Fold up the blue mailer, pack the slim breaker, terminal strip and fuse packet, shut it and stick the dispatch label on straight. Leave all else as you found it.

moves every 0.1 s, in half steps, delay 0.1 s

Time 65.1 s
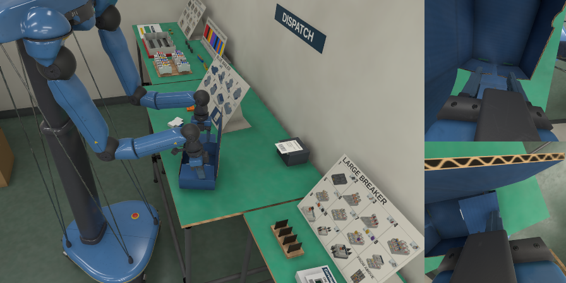C538 R501746500521598500498500400000e411704491 L497749563501600491400501502057e421704589

R502504501500500500540
R502506501501500503538
hold
R502506501500500500500
hold
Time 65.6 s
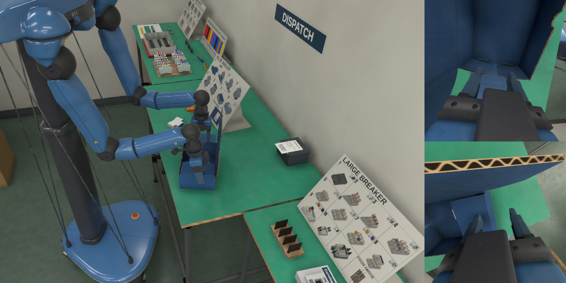C538 R501746500521598500498501400062e412704491 L497749563501600491400501502057e421704589

R504502514499500497500
R503500541498500493500
R503508546500500489500
R503524527500500489500
R502534505499500491500
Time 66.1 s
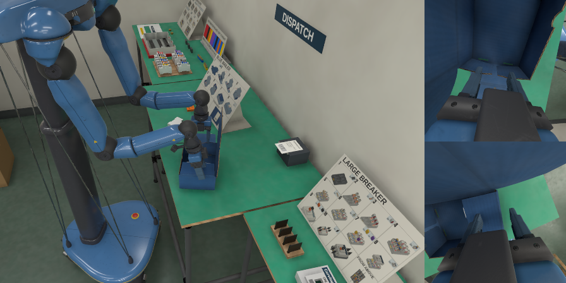C538 R501747507527596500498500400062e409704492 L497749563501600491400501502057e421704589

R503536492499500491500
R502536484501500492500
R503532480501500492500
R502524482500500494500
hold
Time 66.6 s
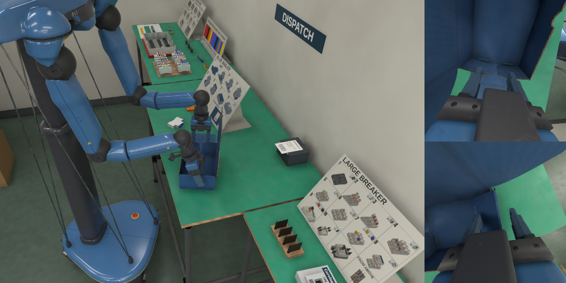C538 R501755505535594500498501400063e403706491 L497749563501600491400501502057e421704589

R504506495
hold
hold
R503502499498500499460
R503502499498500499460
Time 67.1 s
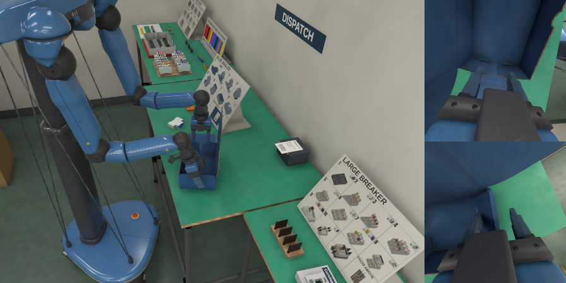C538 R501756504536593500498501400063e402706490 L497749563501600491400501502057e421704589

R503502499499500502460
R504502499499500502500
R505502498500500500460
R504502495498500499467
hold
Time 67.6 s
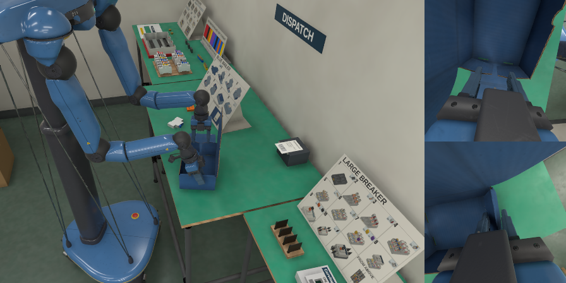C538 R501756505536593501499501400023e402706490 L497749563501600491400501502058e421704589

R503502492
R499506496
R488524498495500496500
R474544502494500492500
R471556505497500497500
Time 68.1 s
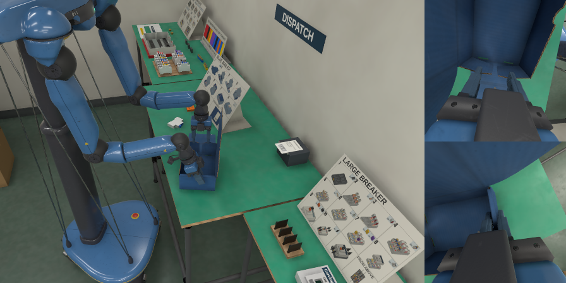C538 R501757504540592501498501400015e400706490 L497749563501600491400501502058e421704589

R482558504
R490558503
R495556502499500504504
R497552503
R498550506502500501504
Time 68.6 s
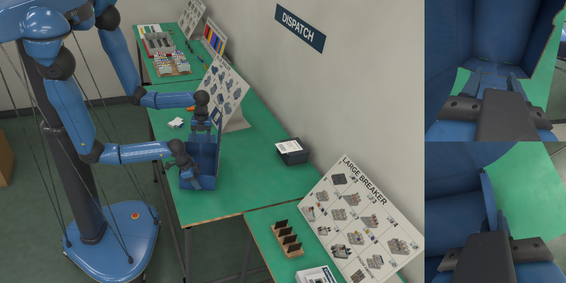C538 R498765504540592499498499400014e396707489 L497749563501600491400501502058e421704588

R499548504
hold
R501542504
hold
hold
hold
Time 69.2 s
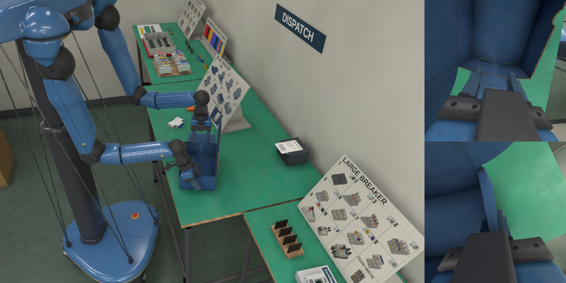C538 R497766504539592499497500400014e398707490 L497749563501600491400501502057e421704589

R501522503 L500490513499484502460
R502506501 L500466525499464502460
R502502501 L507468534498446499460
L509488541497434497460
L508498545497430497460
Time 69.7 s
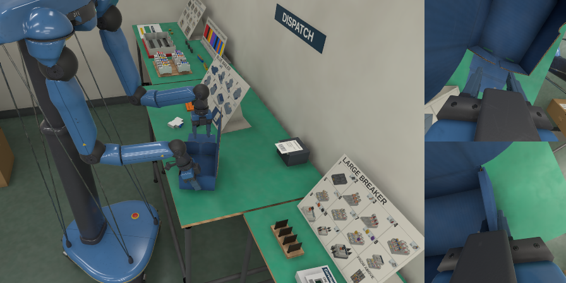C538 R497766504538592499498500400014e396707490 L497745569504600491404501471048e420704590

L511500548497428497460
L511508553499428497500
L510516556498428499500
L509528567499430504500
L504544580501434509500
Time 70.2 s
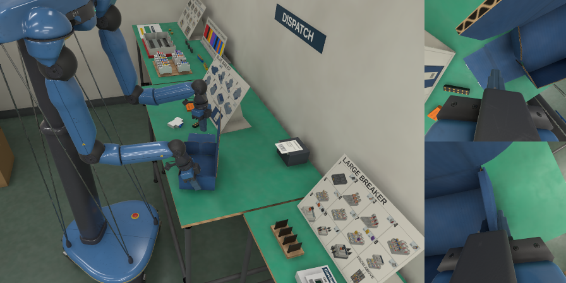C538 R497766504539592500498500400014e396707489 L499746582511599493440501420000e415705593

L502556585502442511500
L500564585504450512500
L500564574504458512500
L500560561503466510500
L498552535502480507500
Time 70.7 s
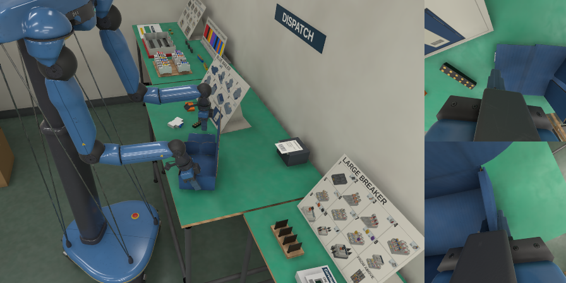C538 R497766504539592500498500400014e396707489 L500761604503600499489499401000e419705597

L499540508
L501522498
hold
L501506498500500500500
hold
